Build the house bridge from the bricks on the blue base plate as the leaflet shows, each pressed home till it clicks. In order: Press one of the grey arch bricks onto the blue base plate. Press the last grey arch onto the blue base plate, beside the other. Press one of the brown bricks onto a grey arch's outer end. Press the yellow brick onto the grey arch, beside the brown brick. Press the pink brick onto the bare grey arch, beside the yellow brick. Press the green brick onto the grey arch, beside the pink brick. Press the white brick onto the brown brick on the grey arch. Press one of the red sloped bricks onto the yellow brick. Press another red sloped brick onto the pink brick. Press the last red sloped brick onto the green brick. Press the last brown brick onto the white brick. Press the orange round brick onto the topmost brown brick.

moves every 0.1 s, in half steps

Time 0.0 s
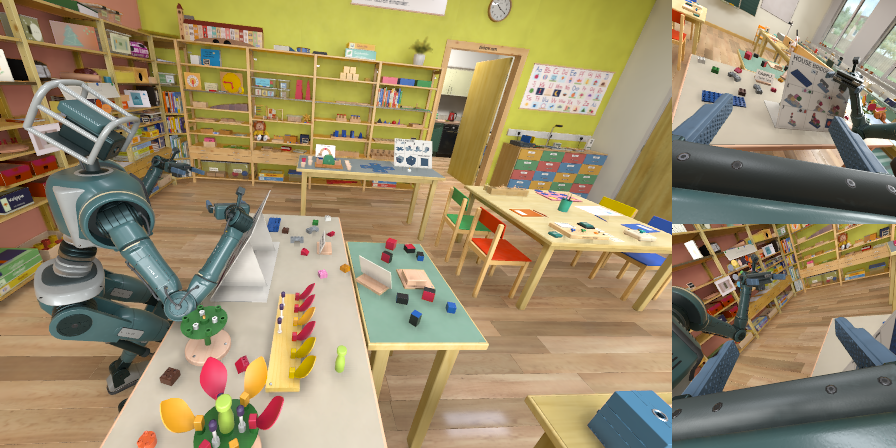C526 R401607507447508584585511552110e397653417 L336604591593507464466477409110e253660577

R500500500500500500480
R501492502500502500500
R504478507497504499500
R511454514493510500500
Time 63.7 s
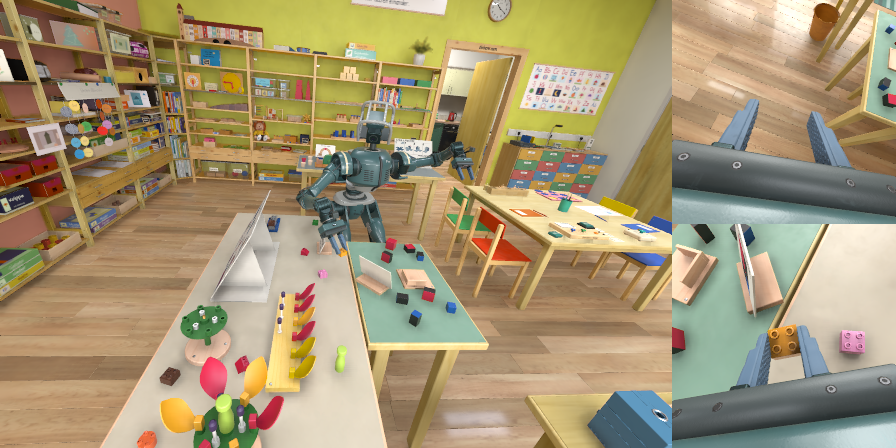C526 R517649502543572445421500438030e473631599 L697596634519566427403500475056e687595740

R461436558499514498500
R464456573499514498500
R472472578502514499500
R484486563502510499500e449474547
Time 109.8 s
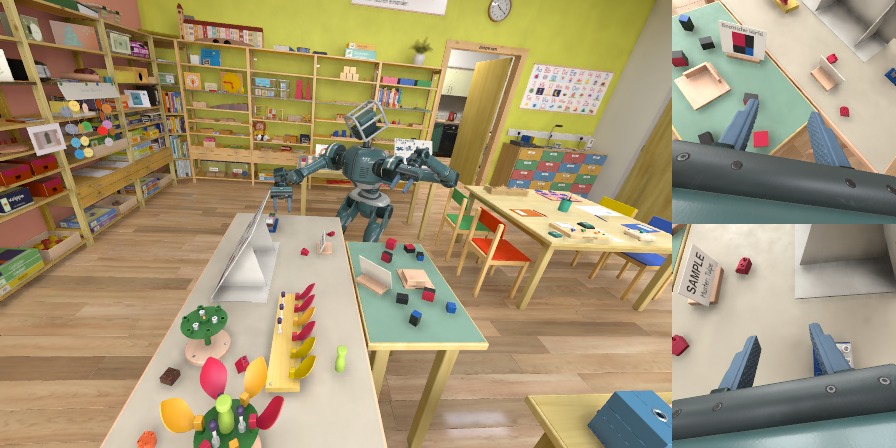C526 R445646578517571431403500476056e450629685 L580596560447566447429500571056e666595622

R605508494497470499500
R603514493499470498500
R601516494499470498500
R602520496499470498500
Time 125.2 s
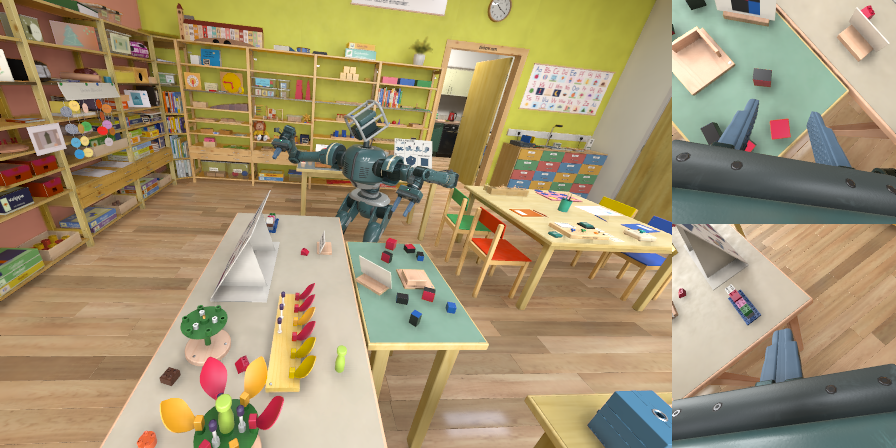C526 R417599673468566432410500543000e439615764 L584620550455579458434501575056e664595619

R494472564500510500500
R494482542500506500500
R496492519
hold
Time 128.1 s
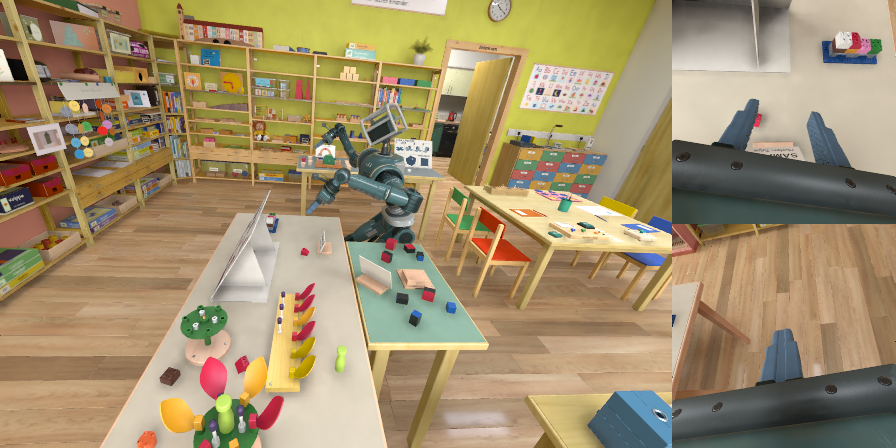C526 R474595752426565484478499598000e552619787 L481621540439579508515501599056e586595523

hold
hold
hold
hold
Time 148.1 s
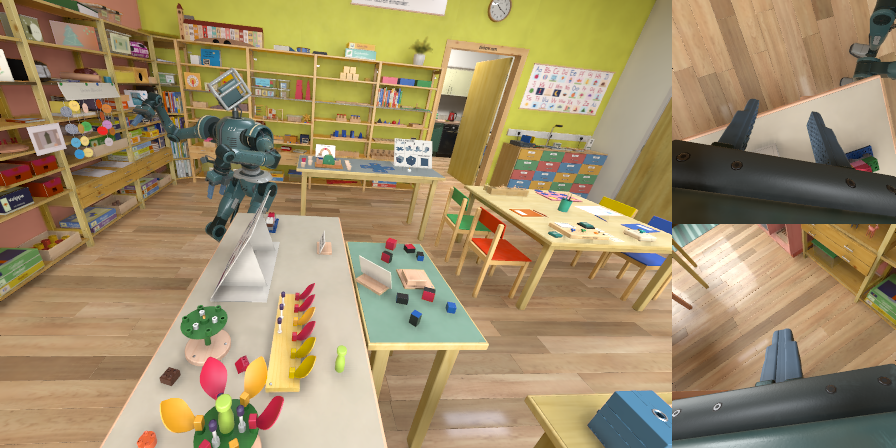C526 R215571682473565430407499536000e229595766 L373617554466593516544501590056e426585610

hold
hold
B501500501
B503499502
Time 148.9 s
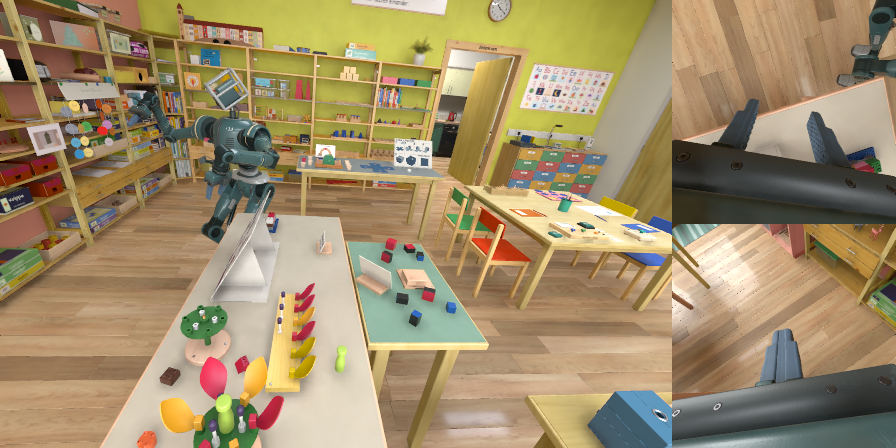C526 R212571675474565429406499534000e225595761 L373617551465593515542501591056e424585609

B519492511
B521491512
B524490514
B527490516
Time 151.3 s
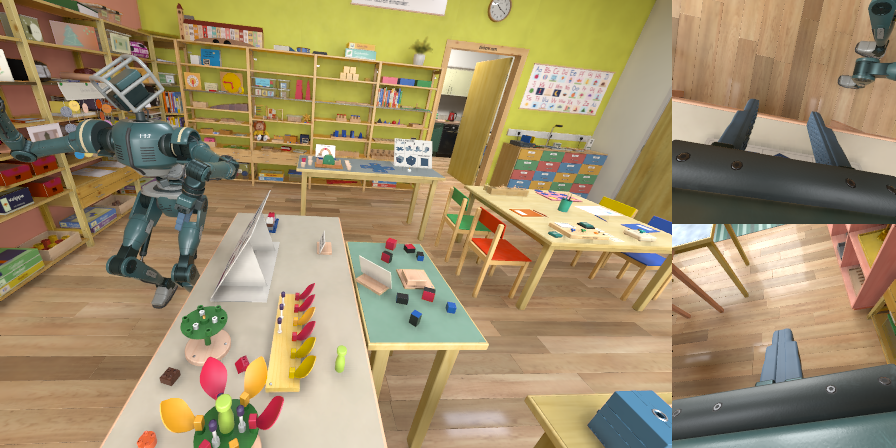C526 R172571506512566425401499484000e142595592 L373617476462593496493501600056e390585553

B567475539
B569474540
B569474540
B569475540
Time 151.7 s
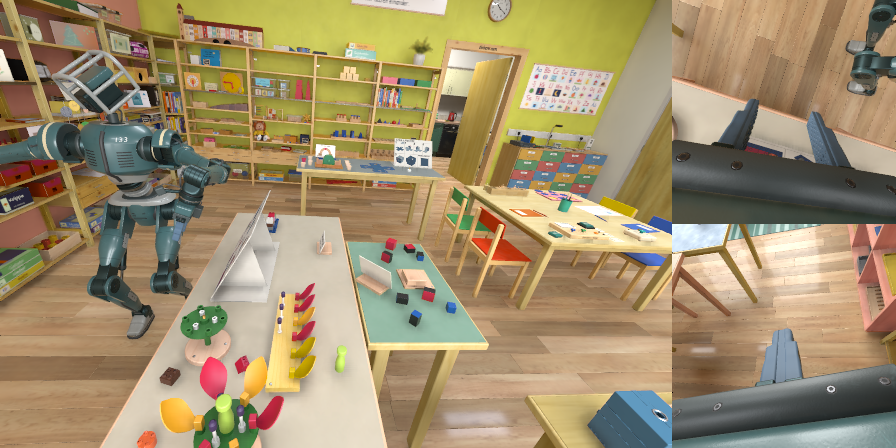C526 R174572469520566427404499473000e135595545 L377617461463593492482501598056e386585537

B570475540
B570475540
B570474541
B570474541
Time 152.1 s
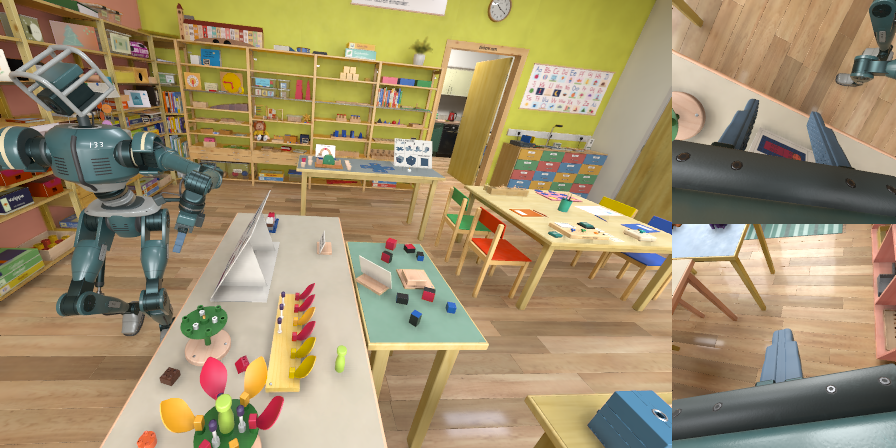C526 R185571420530566431409499460000e135595496 L387617441465593487468501595056e385585520

B570474541
B569475540
B568475539
B568475539
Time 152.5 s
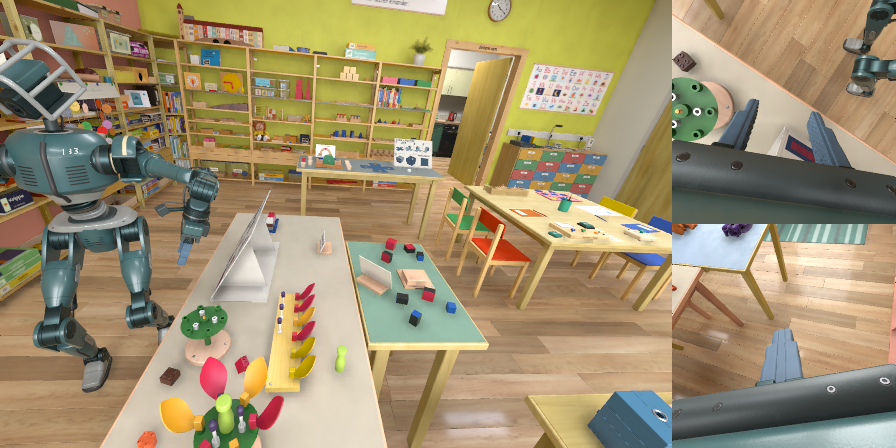C526 R199571380539566435414499449000e140595448 L397617426466593482456501590056e385585504

B567475539
B566476539
B565476538
B563477536
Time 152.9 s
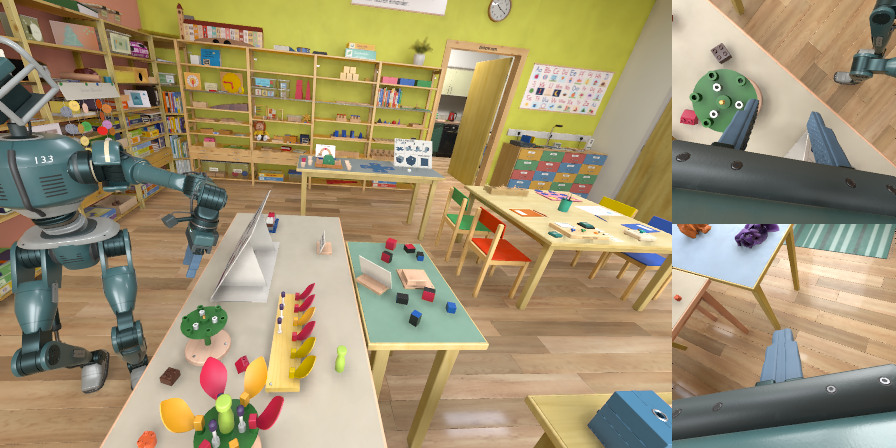C526 R217571343546565440421499439000e151595404 L408617412469593479446501584056e387585488

B562477536
B560478535
B559478535
B557478533
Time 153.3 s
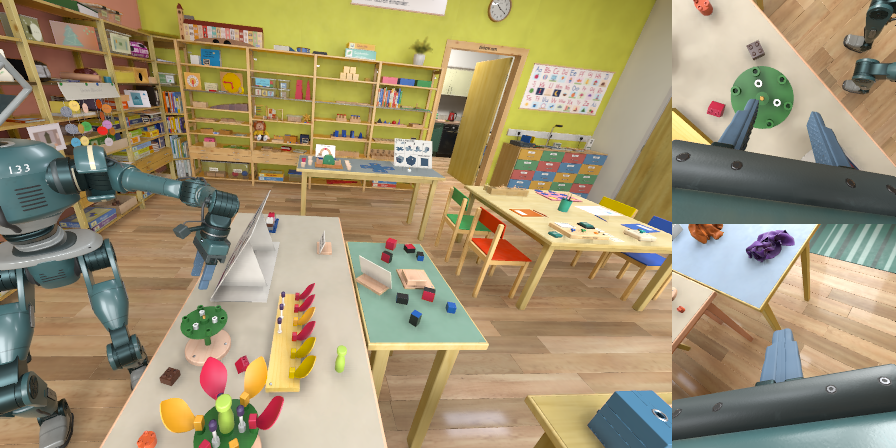C526 R238571311552566446428499430000e165595364 L420617401471593475437501578056e391585474

B555479532
B554480531
B552481530
B550481529
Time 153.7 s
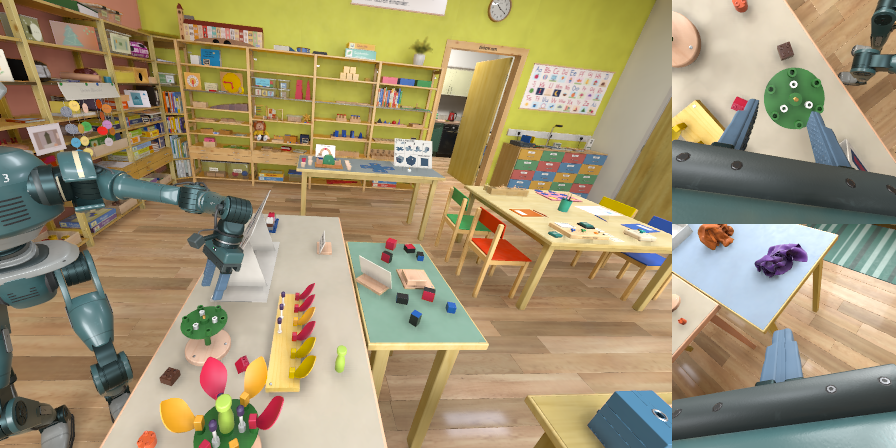C526 R259571285557566451435499424000e181595330 L431617392474593473430501571056e395585462

B547482528
B544483526
B542484524
B540485523
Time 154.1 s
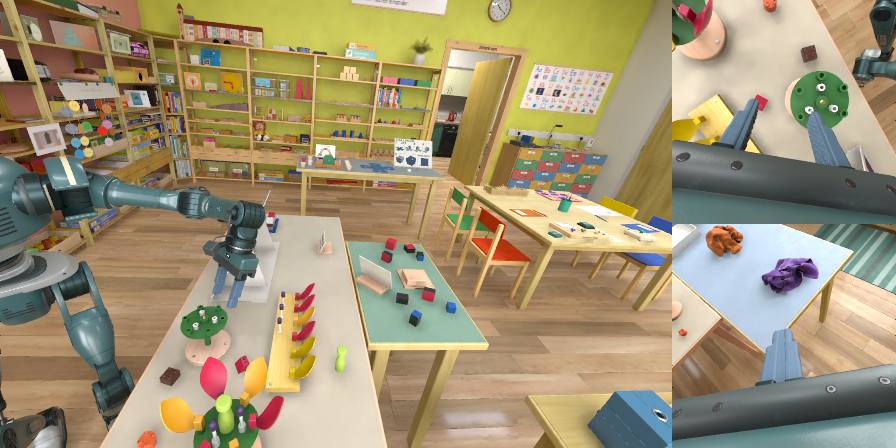C526 R278571266561565455441499419000e198595304 L441617386476593471424501566056e400585452

B537485522
B534486520
B532488518
B529489516
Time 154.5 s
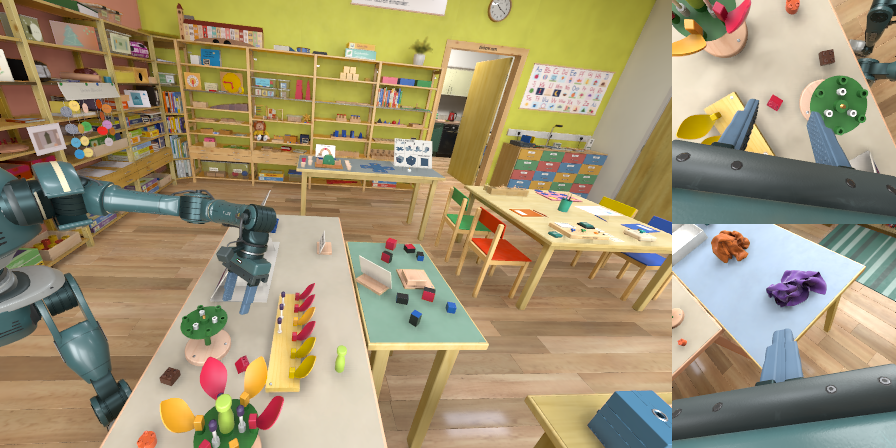C526 R293571251564566459446499416000e212595284 L449617381478593469421501561056e404585444

B526490515
B523491514
B520492512
B516493510
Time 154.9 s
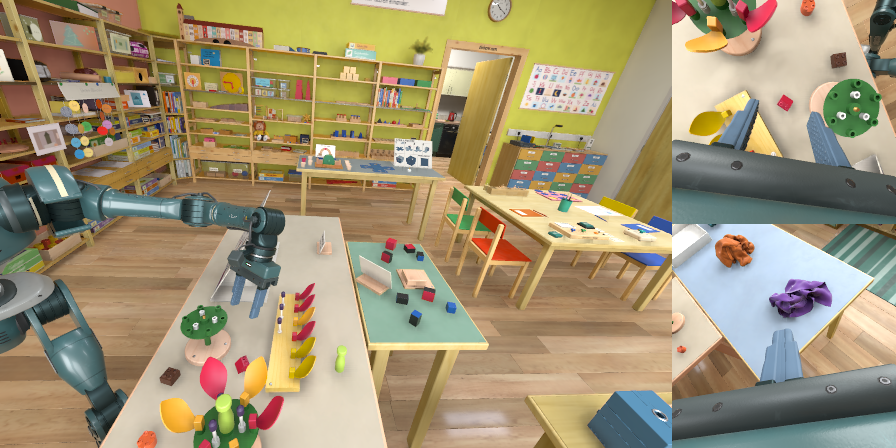C526 R304571242565566462450499413000e222595271 L455617378479593469418501558056e408585440

B514494508
B511496506
B508497504
B505498503
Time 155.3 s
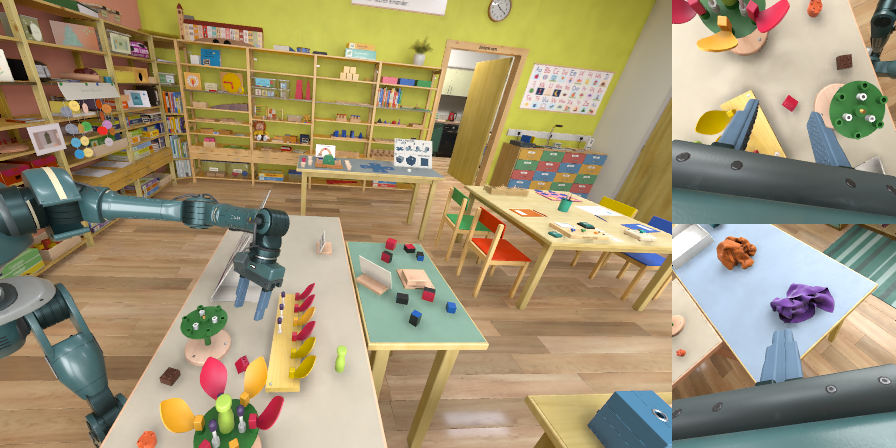C526 R309571239566565463451499413000e227595265 L457617377480593468417501556056e409585437

hold
hold
hold
L498514501500504500500
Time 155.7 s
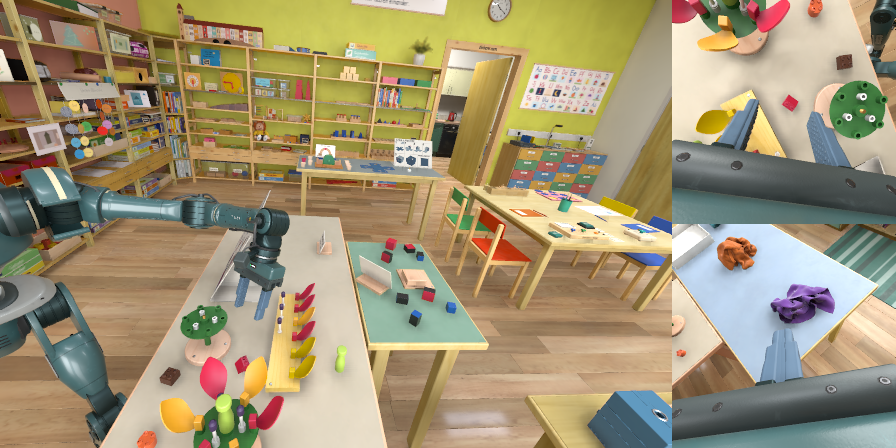C526 R309571239566565463452499413000e227595264 L457617377480593468417501556056e409585437

L496532500500510500500
L493558500500516500500
L489580502501522502500
L485596503501528502500
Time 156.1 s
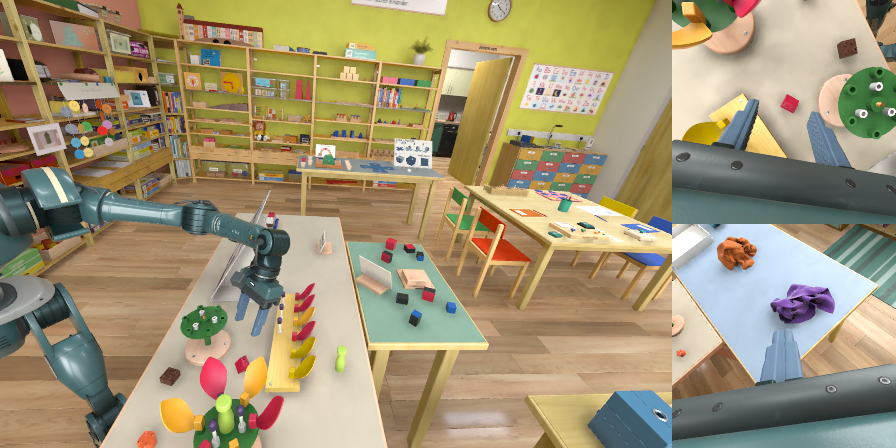C526 R309571239566565463452499413000e227595264 L456632378475593472426500568056e409589437

L481600503500530500500
L478594507500528500500
L477584508500526500500
L480564506500518500500
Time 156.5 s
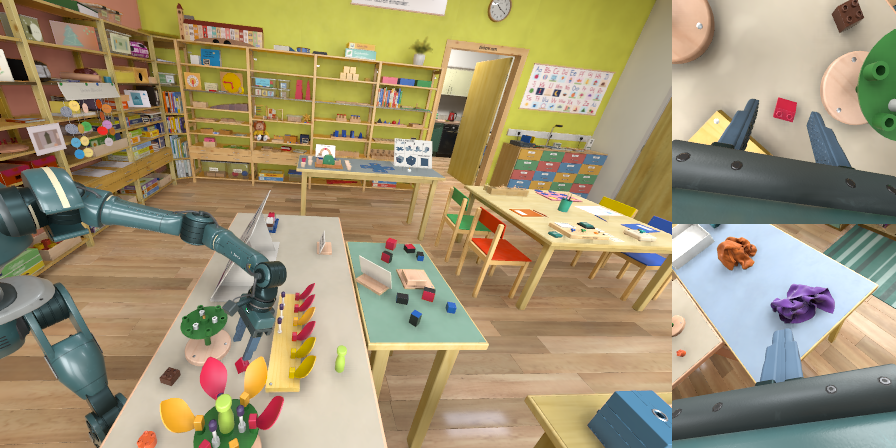C526 R309571239566565463452499413000e228595264 L451652379469593478442500581056e407597436

L486540504500512500500
L493518504
hold
hold
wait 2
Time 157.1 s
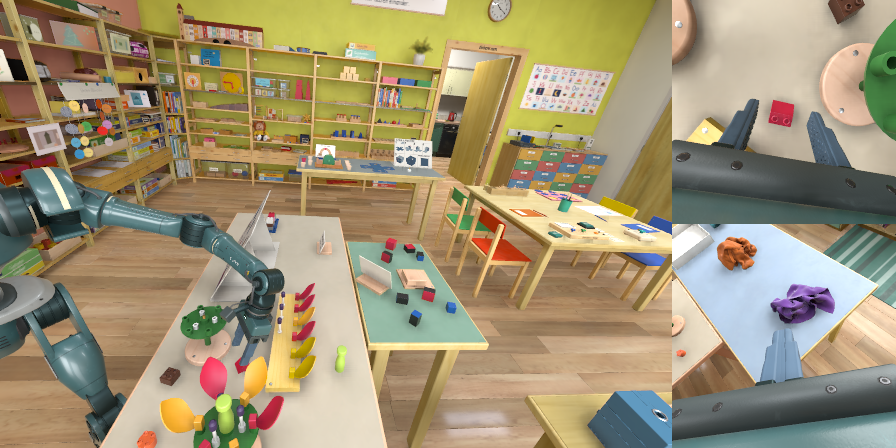C526 R309571239566565463452499413000e228595264 L450656379469593479445500583056e407599436

L500514500502500499494
L501530502502502499490
L499544503
L499548503
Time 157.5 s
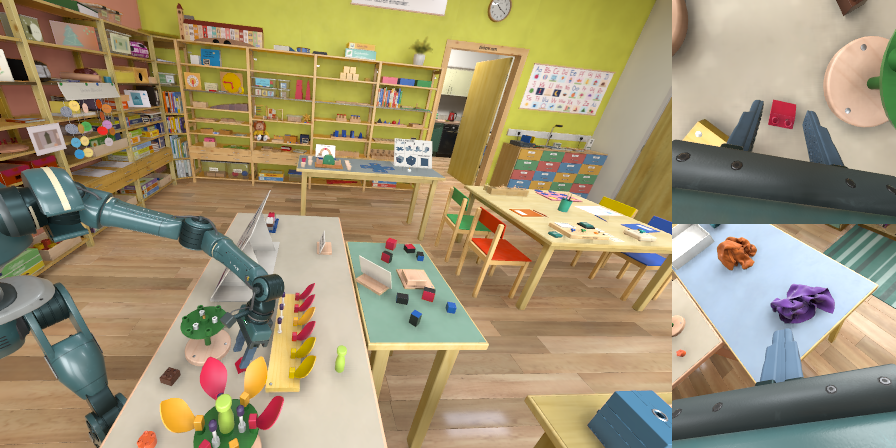C526 R309571238566565463452499413000e228595264 L450661380469593480445500584046e406601434

L498538501
L500520500
L501508502
hold
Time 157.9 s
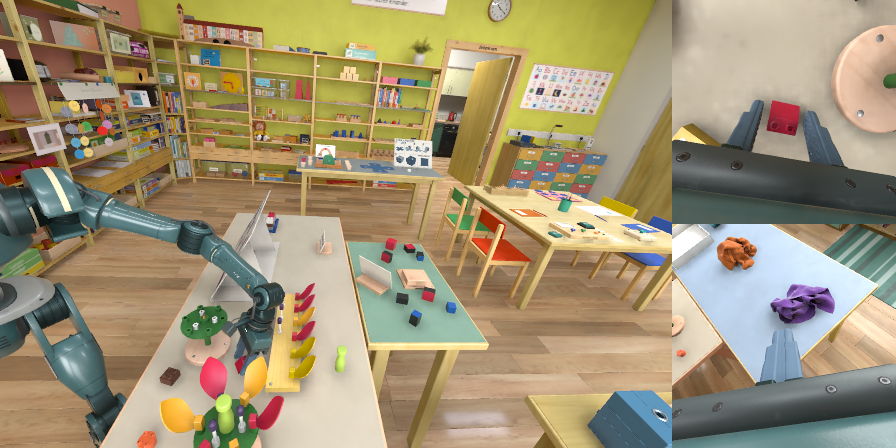C526 R309571239566565463452499413000e228595264 L450667380469593480445500584046e406603433

hold
L500500500500500500460
L500500500500500500460
L500500500500500500460
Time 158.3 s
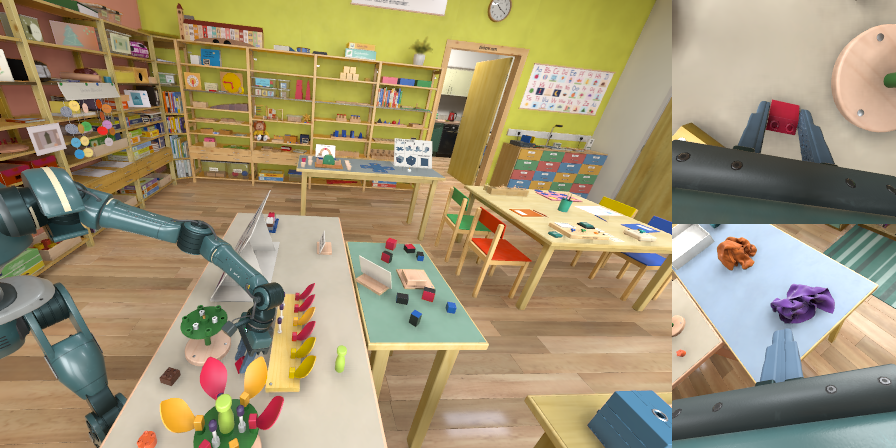C526 R309571239566565463452499413000e228595264 L450667380469593480445500584031e406603433

L499500498500500500467
hold
L500500500
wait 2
L500490500
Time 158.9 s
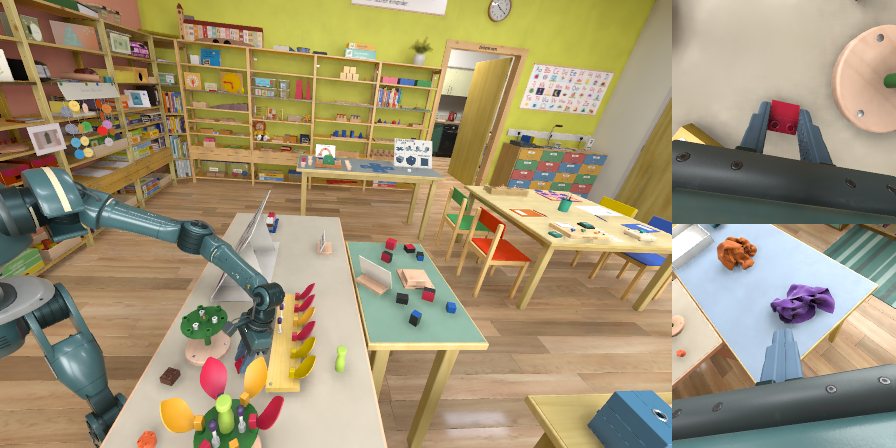C526 R309571239566565463452499413000e228595264 L450667380469593480445500584030e406603433

L500480500
L503468501500494500500
L506458498500486500500
L512458497500478500500
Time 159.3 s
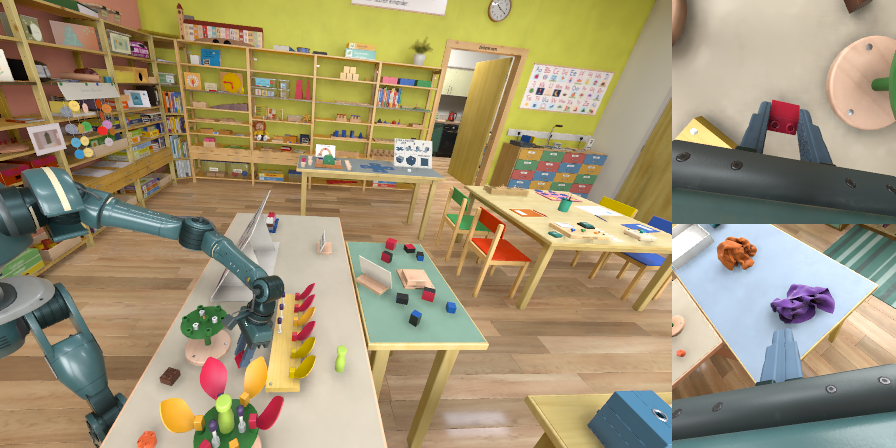C526 R309571239566565463452499413000e228595264 L450660380470593478441500581030e406600436

L515462497500470500500
L517464501498466501500
L517466501500464500500
L518466502500464500500
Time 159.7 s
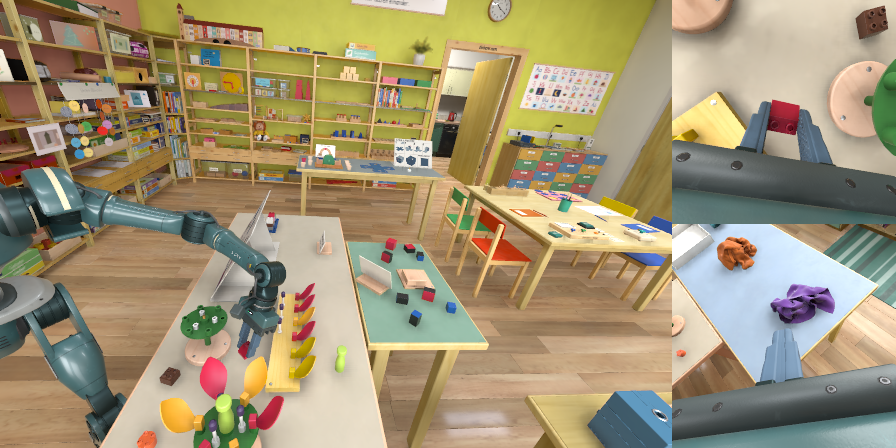C526 R309571239566565463452499413000e228595264 L454652380476593471423500564030e406598440

L519466504500464500500
L519466507500464500500
L519468507500464500500
L518468510500464500500
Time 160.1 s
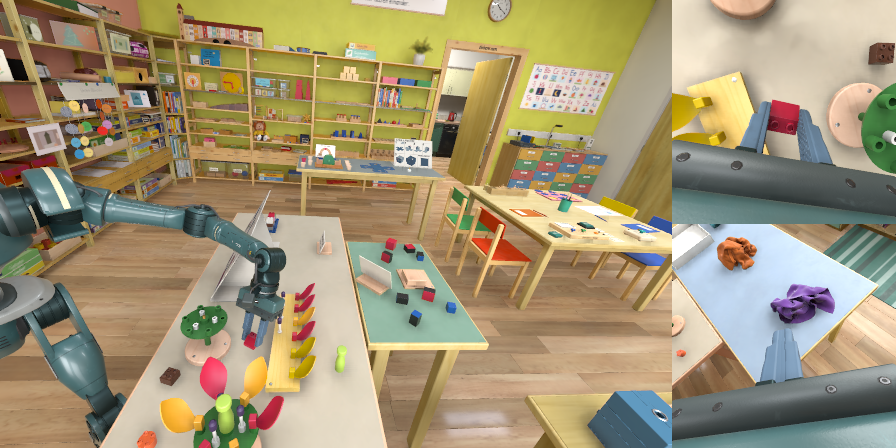C526 R309571239566565463452499413000e228595264 L458645381485593466408500540030e406595444

L518468512500464500500
L518468512499464498500
L519470514500464500500
L520470516500464500500
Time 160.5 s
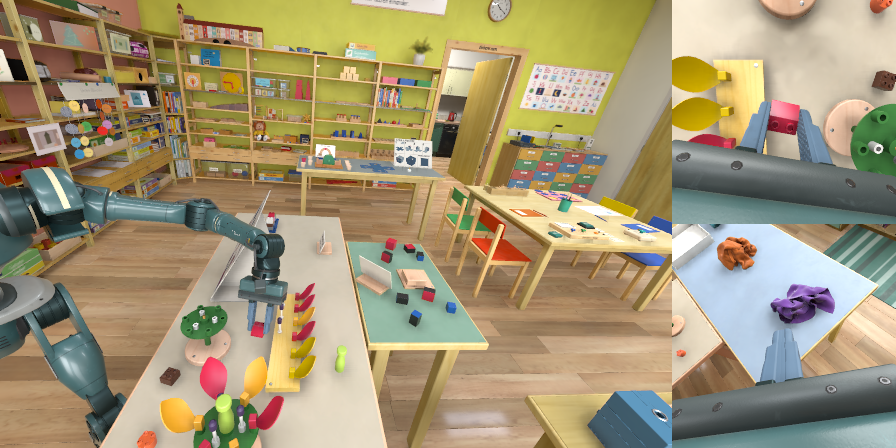C526 R309571239566565463452499413000e228595264 L462637384495593463401500513030e404592449

L518470517502464499500
L516470518502464499500
L517470520500464500500
L517472520500464500500
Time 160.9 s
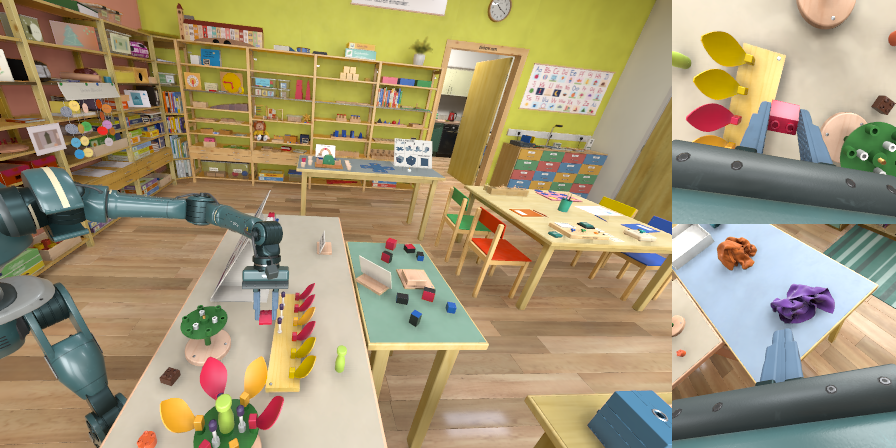C526 R309571239566565463452499413000e228595264 L466631388505593463401500485030e403589453

L517472522500464500500
L517472522500464500500
L517472522500464500500
L515474524502464499500
